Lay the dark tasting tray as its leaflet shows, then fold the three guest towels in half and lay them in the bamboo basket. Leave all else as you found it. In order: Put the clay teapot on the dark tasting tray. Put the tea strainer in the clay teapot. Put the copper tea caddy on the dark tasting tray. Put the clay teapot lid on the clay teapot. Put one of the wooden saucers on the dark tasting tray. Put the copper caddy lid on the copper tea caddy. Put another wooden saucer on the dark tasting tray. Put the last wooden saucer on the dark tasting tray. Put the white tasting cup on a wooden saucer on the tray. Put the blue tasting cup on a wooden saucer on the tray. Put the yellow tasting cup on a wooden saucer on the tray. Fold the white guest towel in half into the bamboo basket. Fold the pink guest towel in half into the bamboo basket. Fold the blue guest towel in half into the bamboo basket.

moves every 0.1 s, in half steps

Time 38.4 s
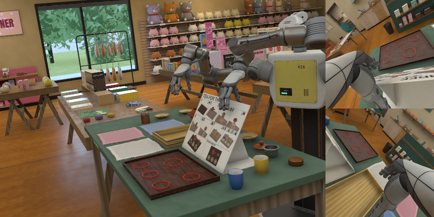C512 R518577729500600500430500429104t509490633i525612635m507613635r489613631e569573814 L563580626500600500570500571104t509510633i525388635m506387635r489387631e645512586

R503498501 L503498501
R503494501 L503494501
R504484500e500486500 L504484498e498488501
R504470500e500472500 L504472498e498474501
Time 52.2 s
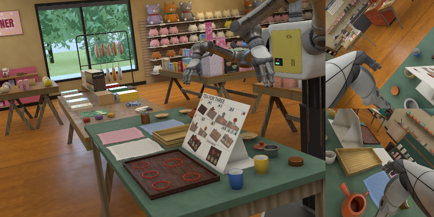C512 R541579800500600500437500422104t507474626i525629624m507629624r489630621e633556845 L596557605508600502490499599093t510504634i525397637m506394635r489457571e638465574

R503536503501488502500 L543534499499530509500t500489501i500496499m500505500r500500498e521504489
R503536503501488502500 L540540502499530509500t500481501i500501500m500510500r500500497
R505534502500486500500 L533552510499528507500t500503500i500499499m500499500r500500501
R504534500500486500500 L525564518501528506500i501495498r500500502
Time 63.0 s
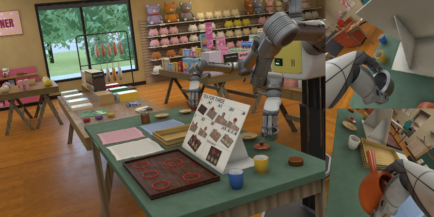C512 R540612795500600500468500405104t508486631i525614634m507612636r489608632e630568840 L602612617500600500540500592060t513486634i526411636m507409635r489457566e607505580

R474468444500504500500t496527504 L506440493t500489499r500499497
R471476438500504500500t496527504 L507440491t500489499r500499497e527442491
R470482435500504500500t496527504 L507440491t499490499r500499497e529438492
R470484435498504501500t495527504 L509440490t499490499r500499498e533440490
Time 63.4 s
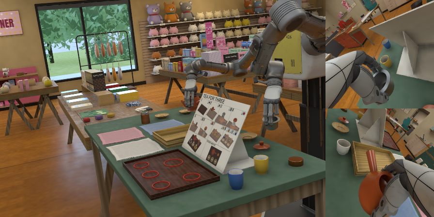C512 R533608782500600501465501406104t508486631i525614634m507612636r489608632e620569838 L603599615500600500540500592060t513486634i526411636m507409635r489455562e613492578

R470486435498504501500t495527504m501488501 L508442488t499490499r500499498e538442488
R470486435498504501500t495527504 L510442487t499490499r500499499
R470486435499504503500t495527504 L511442485t499490499r500498499
R472486434499504503500t495526504 L511440485t499490499
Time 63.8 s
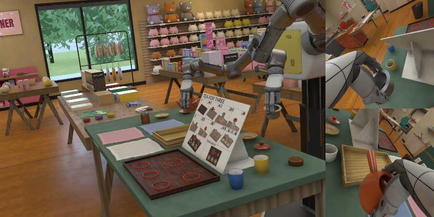C512 R526606768500600501462501408104t508486631i525614634m507612636r489608632e609571833 L604586612500600500540500592060t513486634i526411636m507409635r489454560e623480575

R472486434499504503500t495526504 L509442485t499490499
R470486435498504501500t495526504e446520460 L510442487t499490499
R470486435498504501500t495526504m500488501r501496501 L507442486t499490499
R470484435499504503500t495526504 L504442483500502500500t499490499
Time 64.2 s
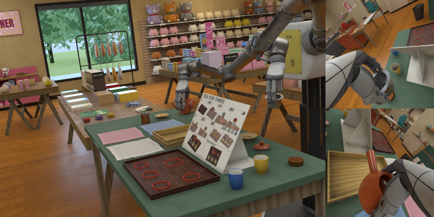C512 R519605756501600501459501409104t508486631i526614634m507612636r489608632e598574825 L605575610500600500540500592060t513486634i526411636m507409635r489453560e636470572

R470484435499504503500t495526504 L500442480t499490499e572464485
R472486434498504501500t495526504 L497442477500504500500t499490499e571470487
R472486434498504501500t495526504 L492444477500504500500t498490499e569478488
R470486435499504503500t495526504 L488446477500506500500t498490499
